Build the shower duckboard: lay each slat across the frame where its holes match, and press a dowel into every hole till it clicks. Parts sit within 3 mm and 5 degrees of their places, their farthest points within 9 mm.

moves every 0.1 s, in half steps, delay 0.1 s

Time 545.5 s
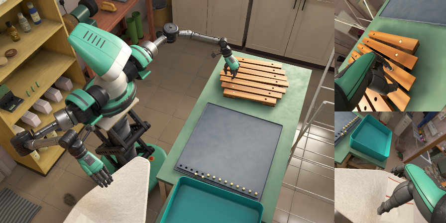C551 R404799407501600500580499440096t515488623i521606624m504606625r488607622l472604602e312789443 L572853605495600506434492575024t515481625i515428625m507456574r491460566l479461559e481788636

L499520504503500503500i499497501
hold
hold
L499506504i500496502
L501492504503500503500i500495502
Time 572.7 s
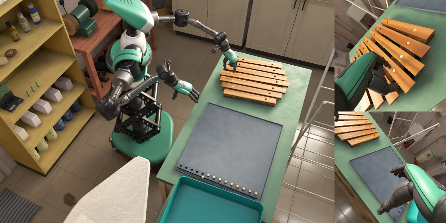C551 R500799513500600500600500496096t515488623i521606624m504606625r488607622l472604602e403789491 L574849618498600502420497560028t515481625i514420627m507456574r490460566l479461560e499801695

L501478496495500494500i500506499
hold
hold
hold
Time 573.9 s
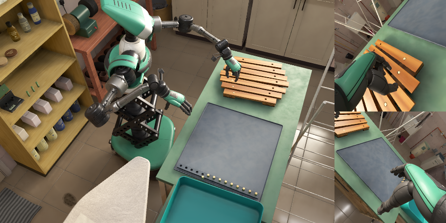C551 R486799487500600500599500483096t515488623i521606624m504606625r488607622l472604602e387789476 L573846581500600500428500570025t515481625i515425626m507456574r490460566l479461560e507801668

B501446444
B501442440
B501441438
B501440438
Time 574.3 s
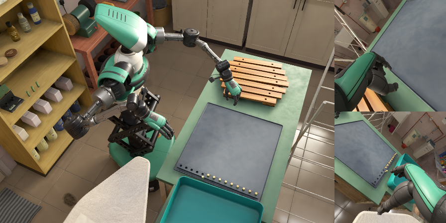C551 R461799453501600500594500467096t515488623i521606624m504606625r488607622l472604602e361789460 L563846531500600500442500581025t515481625i515425626m507456574r490460566l479461560e513801628

B501441439
L498498502500500500500 B501444441
Le502492500 B501448445
B501453451
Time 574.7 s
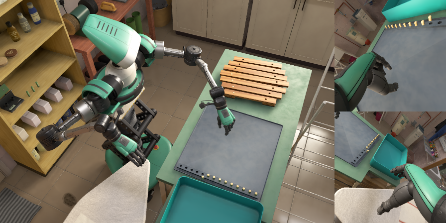C551 R430799424501600500587500451096t515488623i521606624m504606625r488607622l472604602e334789448 L544846483500600500456500590025t515481625i515425626m507456574r490460566l479461560e512800587

B501458457
B501466464
B501474472
B501483482
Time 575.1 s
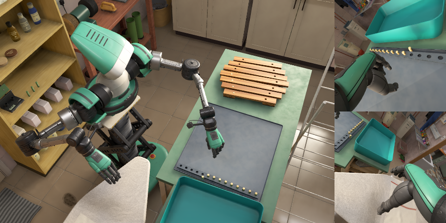C551 R408799408501600500581499442096t515488623i521606624m504606625r488607622l472604602e315789444 L528846455500600500467500594025t515481625i515425626m507456574r490460566l479461560e508800562

B501491491
hold
hold
hold
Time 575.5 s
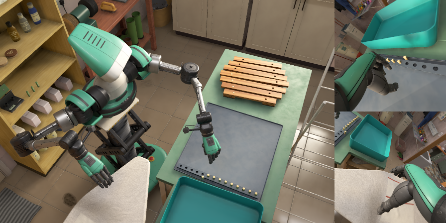C551 R406799407501600500580499440096t515488623i521606624m504606625r488607622l472604602e313789443 L526846452500600500468500595025t515481625i515425626m507456574r490460566l479461560e507800558

hold
hold
L493500485499496504500t500496500i500507500
L487502471497492509500t500490500i500508500
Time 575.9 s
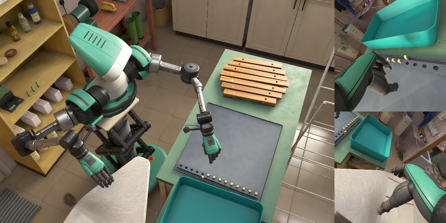C551 R405799407501600500580499440096t515488623i521606624m504606625r488607622l472604602e313789443 L526846451499600500467500594024t515480625i515427626m507456574r490460566l479461560e507800558

L477502451494486514500t500495500i500508500
L471504438493480517500t500495499i500505499
L466508431491478517500t500497499i501506499
L470512436493480517500t500493498i501509498m500500498r500500499l500499499
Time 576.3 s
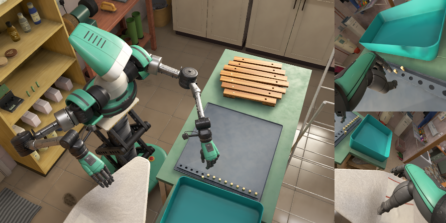C551 R405799407501600500580499440096t515488623i521606624m504606625r488607622l472604602e313789443 L520847438488599494455500589012t515473624i515436625m507456574r490460566l479461560e503802547

L481516458495488512500t500501500i500501500m499500500r500500501l501500500
L490520480497494505500t500498500i500502500r499500500
L496516495t500501501i499496501m500500501r500500501l500500501
hold
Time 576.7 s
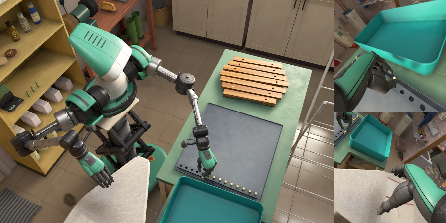C551 R405799407501600500580500440096t515488623i521606624m504606625r488607622l472604602e313789443 L517851432483598491450499587008t515470624i515439625m506456574r490460566l479461560e500804542

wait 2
Li500499500
hold
L502498501
hold
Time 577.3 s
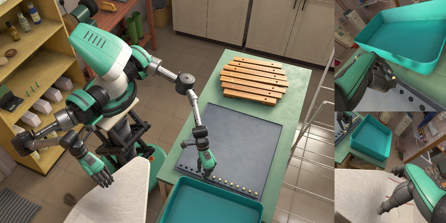C551 R405799407501600500580499440096t515488623i521606624m504606625r488607622l472604602e313789443 L517851432483598491450500587010t515471624i515436626m506456574r490460566l478461560e500804542

hold
hold
L504512499
L508526498
L506532498
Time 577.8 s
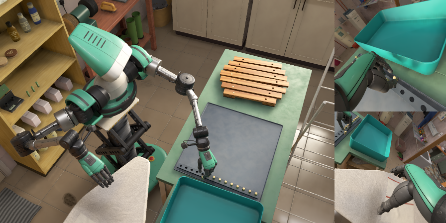C551 R405799407501600500580499440096t515488623i521606624m504606625r488607622l472604602e313789443 L518853432483598491450500587010t515471624i515436626m506456574r490460566l478461560e499805541

L504530499
L502526499e498506499
L500522500e498502501
hold
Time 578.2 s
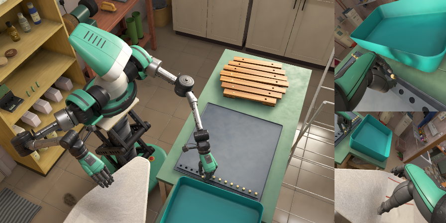C551 R405799407501600500580500440096t515488623i521606624m504606625r488607622l472604602e313789443 L519859432483598491450500587010t515471624i515436626m506456574r490460566l478461560e498806541

L500504500
hold
hold
Lt500497500i500503500
Lt500495500i500505500
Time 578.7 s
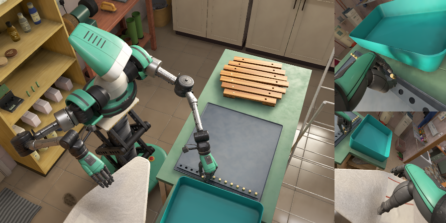C551 R405799407501600500580499440096t515488623i521606624m504606625r488607622l472604602e313789443 L519860432483598491450500587009t515470624i515437626m506456574r490460566l478461560e498807541

Li500505500
Lt500496500i501505500
Lt500499499i500503499l500500499
Lt500498499i500503499m500500498r500500498l500500498
